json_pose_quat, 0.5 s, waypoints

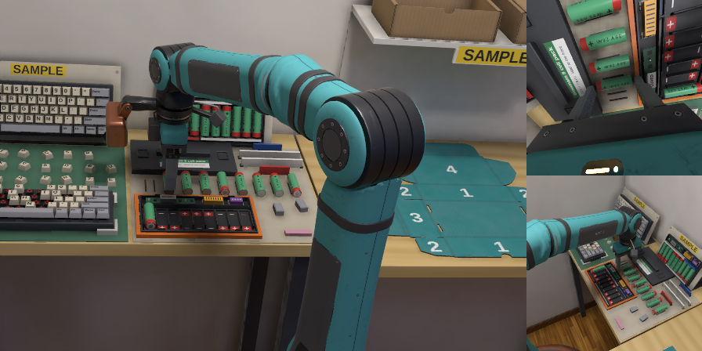R 588 19 32, 0 0 -100, -94 34 0, 70. Camera -721 670 917, 72 -47 -51, -49 -86 12
{"arm": {"position": [0.588, 0.019, 0.032], "rotation": [0.000, -0.573, 0.820, -0.003], "gripper": 0.070}}

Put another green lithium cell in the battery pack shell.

{"arm": {"position": [0.589, 0.019, 0.026], "rotation": [0.000, -0.571, 0.821, -0.003], "gripper": 0.030}}
